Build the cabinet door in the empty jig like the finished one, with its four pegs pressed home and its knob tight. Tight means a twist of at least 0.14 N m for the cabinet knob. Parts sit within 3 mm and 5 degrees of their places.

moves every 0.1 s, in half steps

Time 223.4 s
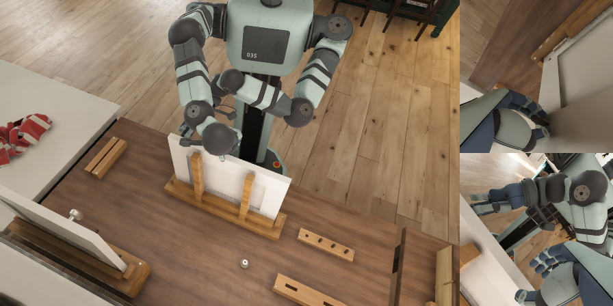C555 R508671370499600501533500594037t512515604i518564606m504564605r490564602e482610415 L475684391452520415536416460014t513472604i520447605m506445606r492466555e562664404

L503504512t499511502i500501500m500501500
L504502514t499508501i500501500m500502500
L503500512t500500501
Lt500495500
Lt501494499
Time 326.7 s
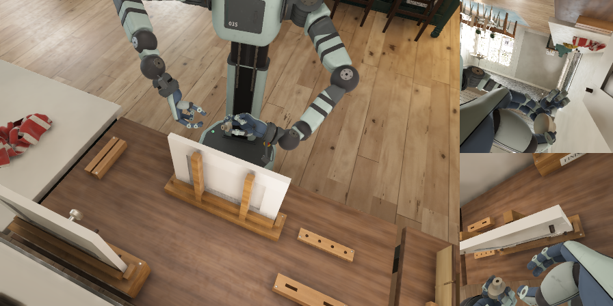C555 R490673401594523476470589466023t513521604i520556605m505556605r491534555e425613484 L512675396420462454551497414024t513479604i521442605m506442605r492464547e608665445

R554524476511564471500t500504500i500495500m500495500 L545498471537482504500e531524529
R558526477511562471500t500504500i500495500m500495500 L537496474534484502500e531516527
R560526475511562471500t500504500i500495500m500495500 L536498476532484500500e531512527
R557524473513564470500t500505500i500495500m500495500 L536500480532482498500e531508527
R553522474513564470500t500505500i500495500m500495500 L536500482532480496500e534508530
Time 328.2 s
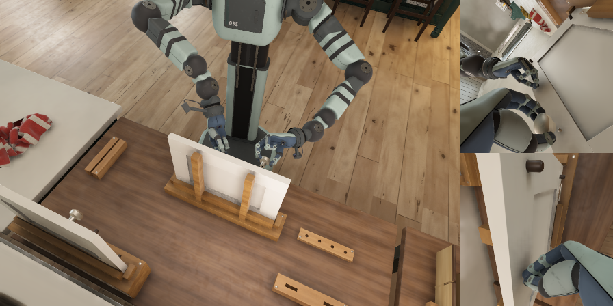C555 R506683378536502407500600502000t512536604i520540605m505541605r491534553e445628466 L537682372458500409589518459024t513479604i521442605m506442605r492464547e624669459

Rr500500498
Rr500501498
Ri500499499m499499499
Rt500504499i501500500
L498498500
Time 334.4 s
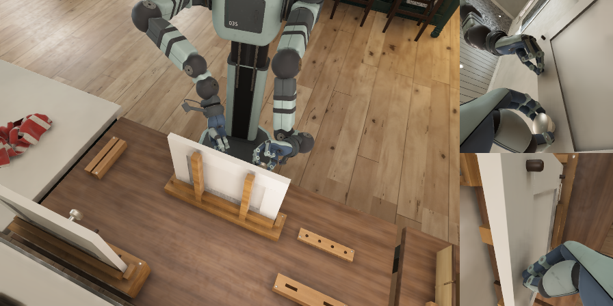C555 R506682378536502407500600502000t512534604i520540605m505541605r491535551e445628466 L535684367462496408582545464024t512478604i521443605m505442605r492464547e553646438

L500498500467500425500e452504519
L500498500468500429500e448510524
Rt501504499i499499500 L500498500471500437500
L500498500479498452500
L500498500487498469500
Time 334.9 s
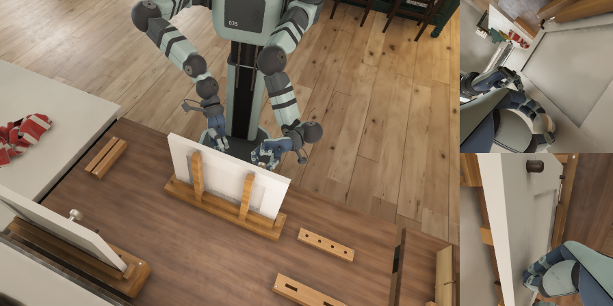C555 R506682378536502407500600502000t512535604i519540605m505541605r491535551e445628466 L535683367459495409591487460024t513479604i521443605m505442605r492464547e542647443

Ri500500499 L500498500492500487500
hold
hold
Ri500499500
Lt500490498i499504499m500506498
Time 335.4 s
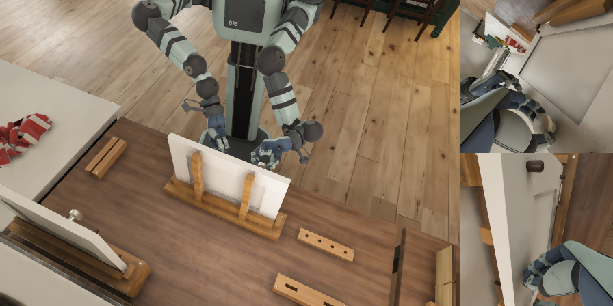C555 R506682378536502407500600502000t512535604i520541605m505541605r491535551e445628466 L535683367459495409590483460024t513479604i521443605m505442605r492464547e542648443

Lt500499500i500501500m500501500
Rt500503499 L500498500502498504500t500501500i500499500m500499500
L500498500505498508500
L500498500510500519500i500499500m500499500
L500500502518500534500t500501500i500499500m500499500
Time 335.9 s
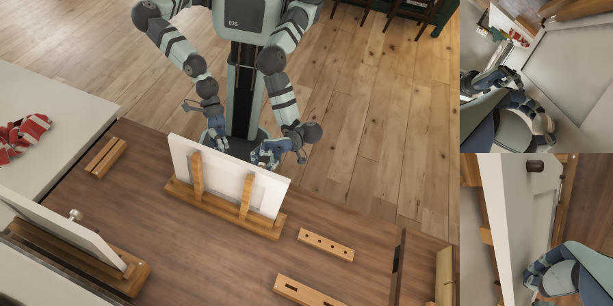C555 R506683378536502407500600502000t512535604i519540605m505541605r491535551e445628466 L535683367459496409591491460027t513481604i521441605m505441605r492464547e542647443

L500500504525500547500t500504500i500495500m500495500
L500498504531502557500t500505500i500494500m500495500r500501504
L498498504533502563500i499496500
L500498504534502567500t500502500m500499500r500501505
L500498504534502569500r500501505
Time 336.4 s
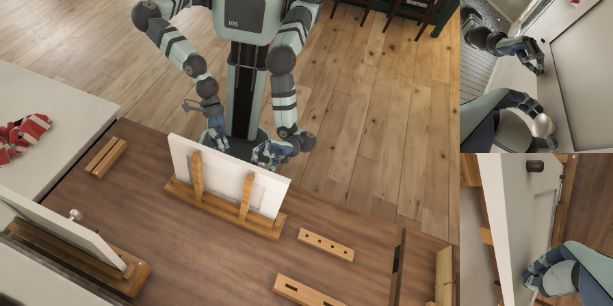C555 R506683378536502407500600502000t512535604i519540605m505541605r491535551e445628466 L535684367459500409580549465037t513485604i520436605m505436605r492465551e549644439

L500498502532502571500
L498500502532500571500
L498500502532500573500r500500501
L498498504532500573500r500500501
L500498504532500573500
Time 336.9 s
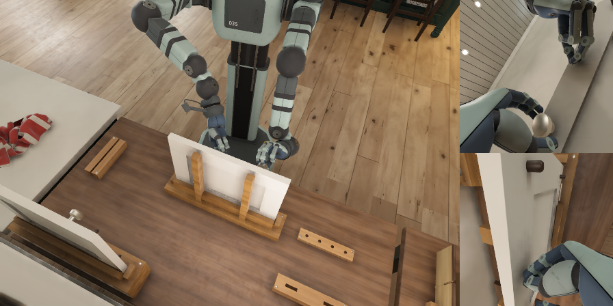C555 R506683378536502407500600502000t512535604i519540605m505541605r491535551e445628466 L535684367459500409523597490037t512486604i520436605m505436605r492466555e556643437

L498498502532500573500
L498500502532500573500
L498500502534500573500
L500498502534500575500
L500498502533500575500
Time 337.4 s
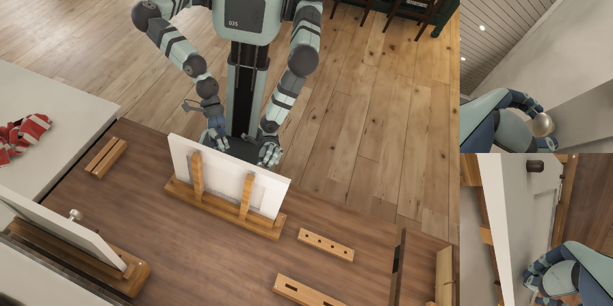C555 R506683378536502407500600502000t512535604i519541605m505541605r491535551e445628466 L534684367459501409456587521037t512486604i520436605m505436605r492466555e564640434

L500498504532500573500
L498498504532500571500
L498498502530500569500
L498500502530500567500
L500500502527502565500
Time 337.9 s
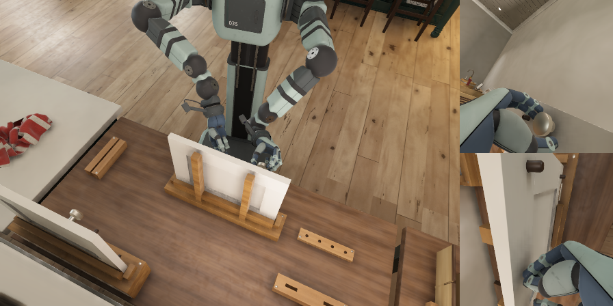C555 R506683378536502407500600502000t512535604i519540605m505541605r491535551e445628466 L534684367459501409417540538037t512486604i520436605m505436605r492466555e577639433

L500498502524502556500
L500498502519500540500
L498498502511500525500
L498498502505500511500
hold
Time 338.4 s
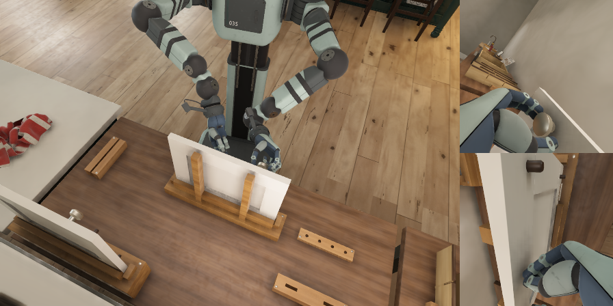C555 R506683378536502407500600502000t512535604i519541605m505541605r491535551e445628466 L534683367458500409409504542037t512486604i520436605m505436605r492466555e587641434

hold
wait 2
Lt500497501i500502501m500503500
L500500502t500495501i500504501m500505500
Lt500495500i500505500m500505500
Lt500494500i500506500m500505500
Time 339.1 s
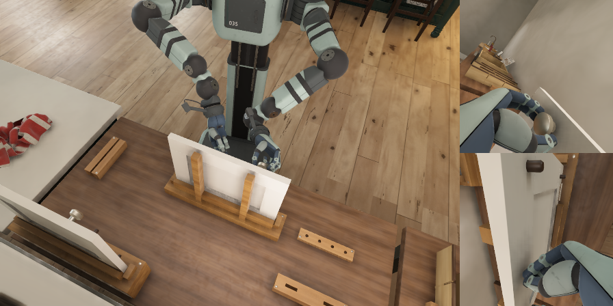C555 R506683378536502407500600502000t512535604i519540605m505541605r491535551e445628466 L534683367458500409409505542030t513482605i520439606m505440605r492466555e587641434

L498498502498500498500t500494500i500506500m500506500
Lt500497500i500501500m500501500
L498498502500500498500t500492498i499504499m500503498r500500499
L496498500500500496500t501485496i499507498m500507497r500500498
L498498500497500492500t502480493i499511497m500510496r500500497
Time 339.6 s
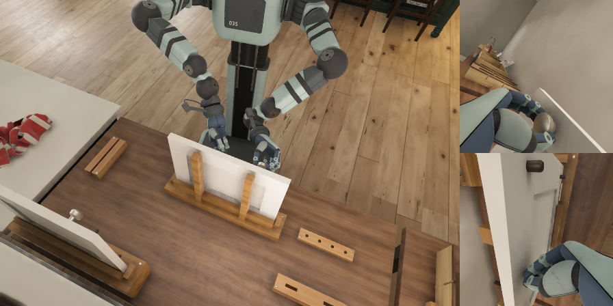C555 R506683378536502407500600502000t512535604i519540605m505541605r491535551e445628466 L534683367458500409409507542025t513479605i520441606m505442605r492466555e586641434

L498498502492500487500
L498498502487500473500t501480494i499512497m500511497r500500498
L498498502483500460500r500500498
L498500502478500446500r500500498
L498498502471500437500
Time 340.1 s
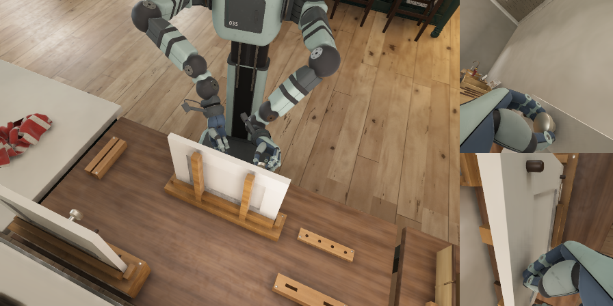C555 R506683378536502407500600502000t512535604i519540605m505541605r491535551e445628466 L534684367458501409416538539023t513478605i521442606m505443606r492466551e578638433

L498498502468500427500m500511496r500500498
L498500502467500423500
Rt500503498 L498500502465500423500
L498500502465500421500t502480493r500499498
L498500502465500421500
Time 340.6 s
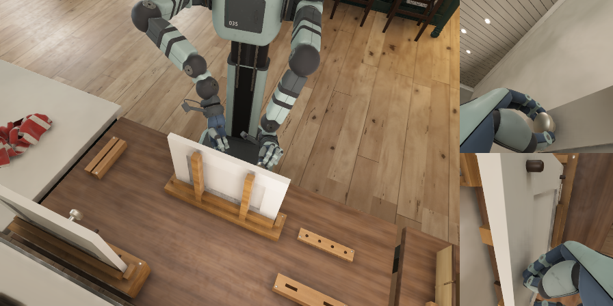C555 R506683378536502407500600502000t512535604i519540605m505541605r491535551e445628466 L534684367458500409456587520023t513478605i521442606m506443606r492466549e564639435

L498500502465500419500
L498500502465500419500
L498500502465500421500r500499499
L498500502465500421500e473518509
L500500502467498421500
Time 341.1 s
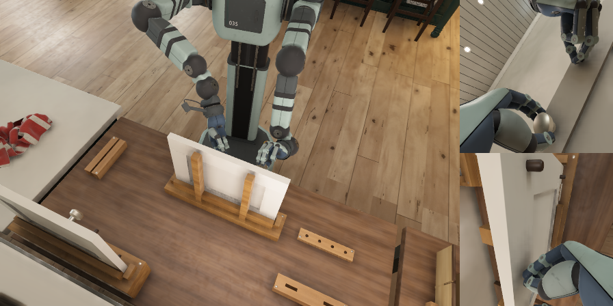C555 R506683378536502407500600502000t512534604i519540605m505541605r491535551e445628466 L535683367458500409534593485023t513479604i521443605m506443605r492464547e555642437

Rt501503499 L500500502467498421500
L498502502465500421500
L498502502465500423500
L500500502468500427500
L500500502470500429500
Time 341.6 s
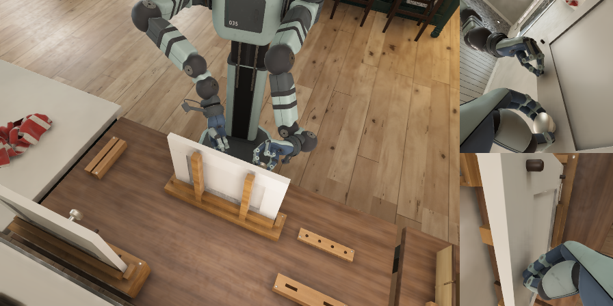C555 R506683378536502407500600502000t512534604i519540605m505541605r491535551e445628466 L535683367459500409583541462023t513479604i521443605m506443605r492464547e546644440

L500502502470500433500
L500500502476498446500
L500500502484498464500
L500500502492500481500
hold
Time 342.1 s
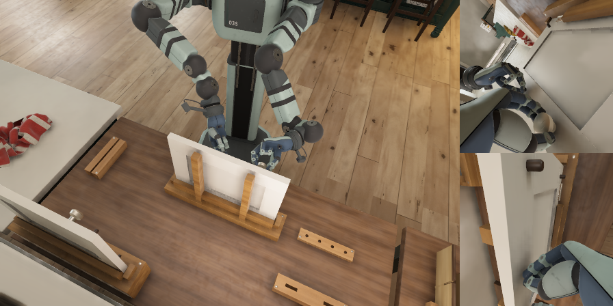C555 R506682378536502407500600502000t512534604i519540605m505541605r491535551e445628466 L535683367459501409591495459023t513479604i521443605m506443605r492464547e540647444

hold
Lt502484496i498508498m499508497
L500502502500498504500t501495499i499503499m500503499
L500502502503498508500t500501500i500499500m500499500
L500500502506500513500
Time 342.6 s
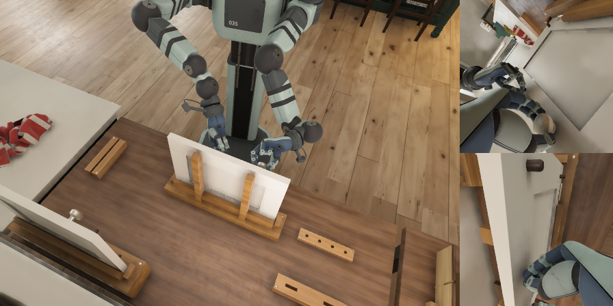C555 R506682378536502407500600502000t512534604i519540605m505541605r491535551e445628466 L535683367459500409591497459026t512480604i520442605m505442605r492464547e540647444

L500500502513500529500t501500500i501499500m500499500
L500500502521500544500t501500500i500499500m500499500
L502498502527500557500t501502500i500497500m500497500
L500498502527500565500t501505500i500494500m500494500r500501502
L500498502530500569500i500495500m500495500r500502505e540502483
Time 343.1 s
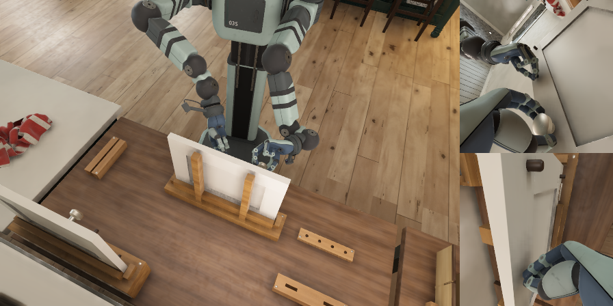C555 R506683378536502407500600502000t512534604i519540605m505541605r491535551e445628466 L535684367459501409583542463032t513483605i521439605m505438606r492464547e546644440

L500498502532500573500t500503500m500498500r500502505
L500498502533500575500i499499500r500501505
L498498504533500575500r500500504
L498500504534500573500r500500503
L498500502534500575500
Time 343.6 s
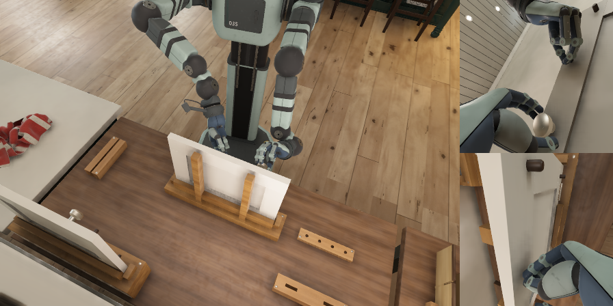C555 R506683378536502407500600502000t512534604i519540605m505541605r491535551e445628466 L535684367459500409540590482038t513486605i520436605m506436606r492466554e555643437

L498498502533500575500r500500501
L500498502533500575500t500499500
L500500502534500575500
L498498502533500575500
L498498504533500575500
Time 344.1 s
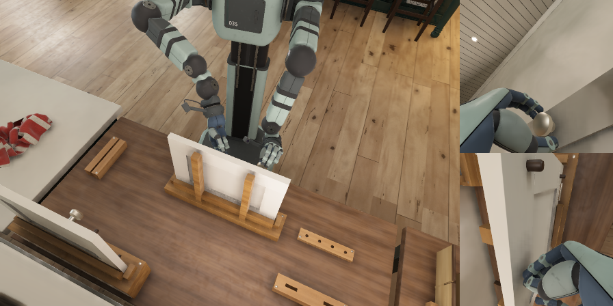C555 R506683378536502407500600502000t512534604i519540605m505541605r491535551e445628466 L534684367459501409472595514037t513486605i520436605m506436606r492466555e563640435

L500500504533500575500
Rt501504500i500499500 L500498502532500573500
L498498502532500571500
L498498502530502569500
Rt501504499 L500498502529502565500
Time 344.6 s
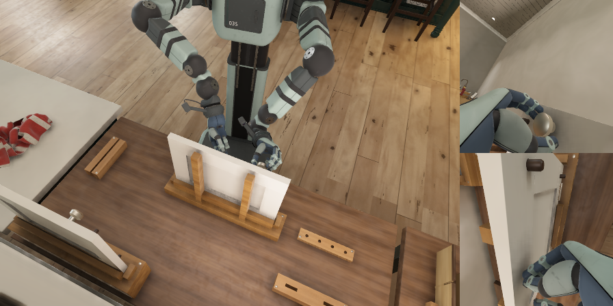C555 R506682378536502407500600502000t512534605i519540605m505541605r491535551e445628466 L534683367458500409418543538037t513485605i520436605m506436606r492466555e576638433

Ri500500499 L500498502527500561500
Rt501503499 L500498502524500554500
L498500502519500542500
L498498502511500529500
Rt501504498i501501500 L500498502506500513500
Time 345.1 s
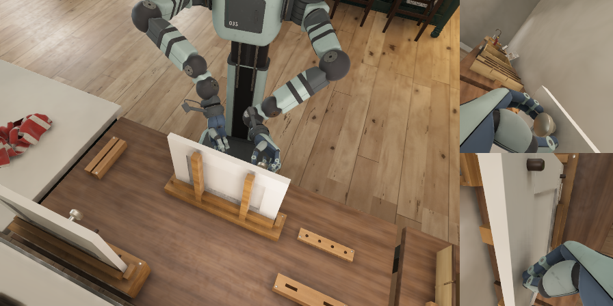C555 R506683377536502407500600502000t512534605i519539604m505541605r491535551e445628466 L534683367459500409409495541037t513485605i520436605m506436606r492466555e589643434

hold
Ri501502500
hold
Rt500503499
hold
L498500504
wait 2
L498498502
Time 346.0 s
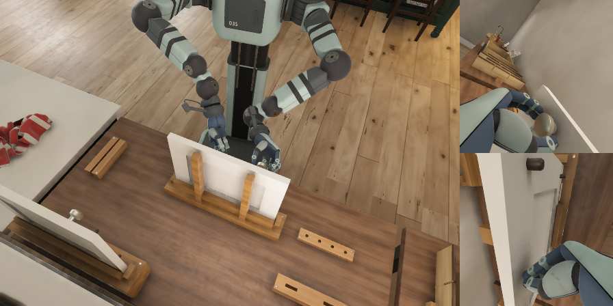C555 R506683377536502407500600502000t511534604i519539604m505541605r491535551e445628466 L534683367458500409409494541037t513485605i520436605m506436606r492466555e590643435

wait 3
Lt500497500i500504500m500504500
Lt500495500i500505500m500506500
Li500505500m500506500
Lt499496500i500506500m500506500
Lt499496500i500506500m500506500
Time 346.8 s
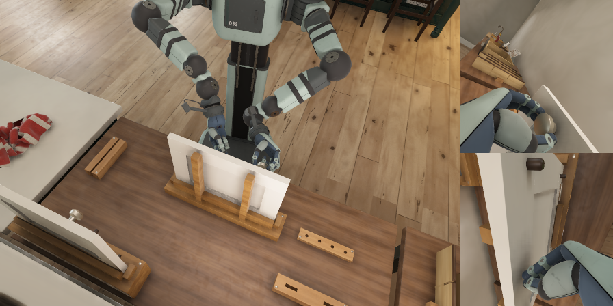C555 R506683377536502407500600502000t511534604i519539604m505541605r491535551e445628466 L534683367458500409409494541028t513481605i520441606m505442606r492466555e590643435

L498498502500500498500t500499500i500501500m500502499
Lt501492498i500503499m500504498r500500499
L498498502498502496500t501484496i499507498m499507497r500500498
L498498502495502492500t502479494i499510497m499510496r500500497
L498498502492500487500t501481494
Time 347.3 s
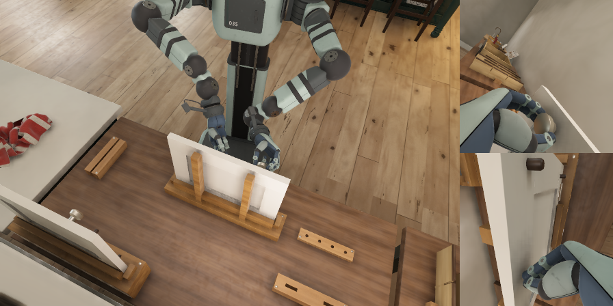C555 R506683377536502407500600502000t511534604i519538604m505541605r491535551e445628466 L534683367458500409409497542024t513480604i520443605m505443606r492466553e589642434

L498498502489498473500t501480494i499511497m500511496r500500498
L500498504484500462500r500500498
L500500504478500450500r500500498
Ri501503501 L498500502473500443500
L498500502471500435500r500500498
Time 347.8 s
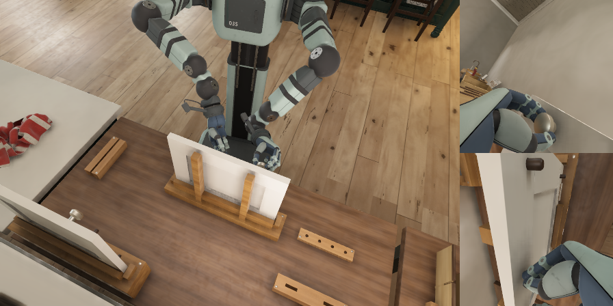C555 R506683377536502407500600502000t511534604i519539604m505541605r491535551e445628466 L534683367458500409416537539023t513479604i521443605m505444605r492466550e578638433

L498500502470500431500
L498500502470500429500
L498500502468500427500i498511497r500499498
L498500504467500425500
L500500504467498425500
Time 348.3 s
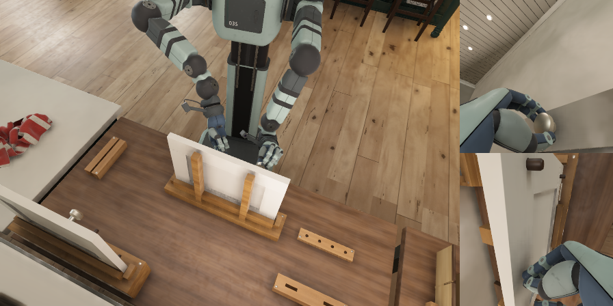C555 R506683378536502407500600502000t511534604i519539604m505541605r491535551e445628466 L534684367458501409460590519023t513479604i520443605m505444605r492465548e564639434

L500500502467500425500
L500500502467500425500r500499500e469520508
L500502502468500427500
L500502502468500427500
L500502502467500425500
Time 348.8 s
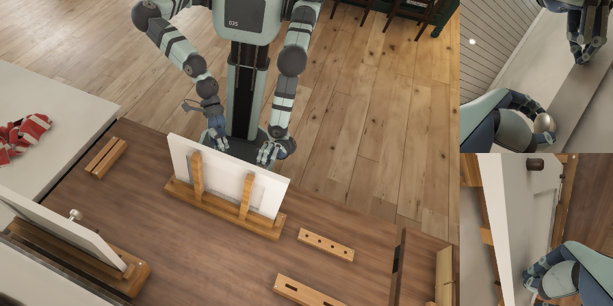C555 R506682378536502407500600502000t511534604i520539605m505541605r491535551e445628466 L534683367458501409526596489023t513479604i520443605m505443606r492464547e556642437

L500502502467498425500
L500502502468498427500
L500502502468500427500
L500502502468500427500
Ri501502500 L502502502470498429500
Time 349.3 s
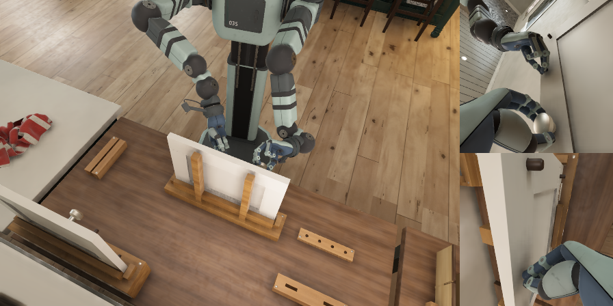C555 R506682378536502407500600502000t511534604i520539605m505541605r491535551e445628466 L534683367458500409579550464023t513479604i520443605m505443606r492464547e548644440

L502500502470498433500
L502500502473500437500
L502500502478500450500
L500500502484498466500e489518507
L500500502492498483500
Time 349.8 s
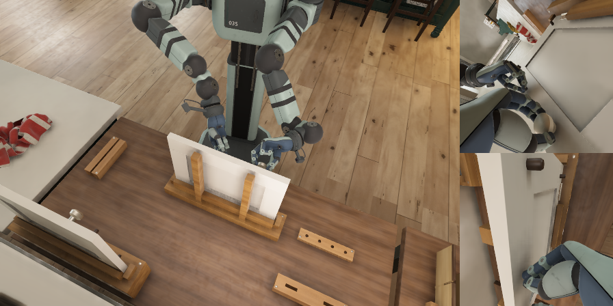C555 R506683378536502407500600502000t511534604i520539604m505541605r491535551e445628466 L534683367459500409591498459023t513479604i520443605m505443606r492464547e541646443

L502500502497500494500
hold
hold
Lt501490498i499506499m500506499
L500502502500500502500t501500500i500500501m500501500
L500502502503500508500t500501500i500499500m500499500
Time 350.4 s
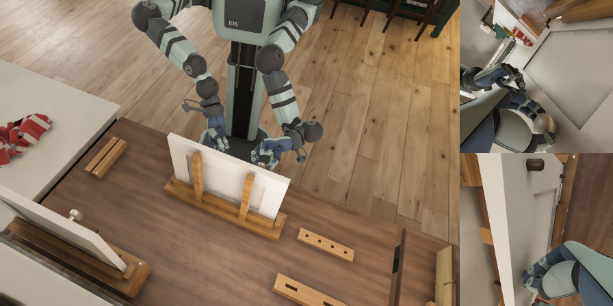C555 R506682378536502407500600502000t511534604i520539604m505541605r491535551e445628466 L535683367459500409591495459025t513480605i520442606m505443606r492464547e541647443

L500500502508500513500
L500500502513500529500t500500499i500499499m500499499
L500500502519500546500t501500500i500498500
L500498502527500559500t501504500i500495500m500495500
L500498502532500569500t501505500i500495500m500493500r500501504
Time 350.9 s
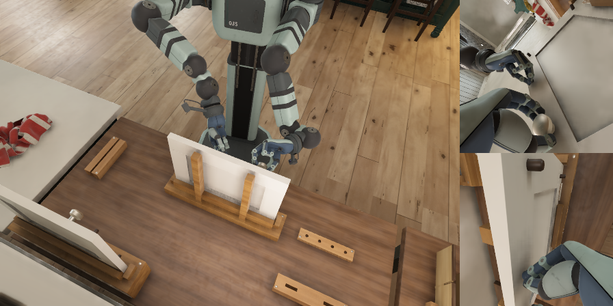C555 R506683377536502407500600502000t511534604i519538604m505541605r491535551e445628466 L535684367459501409587530461030t513482604i520439606m505440606r492464547e546645441

L500498504533500577500t500504500r500502505
L500498504535498579500m500498500r500502505
L498498502535500581500m501501500r500501504
L498498502535500581500r500500503
L498498504537500580500t500499500
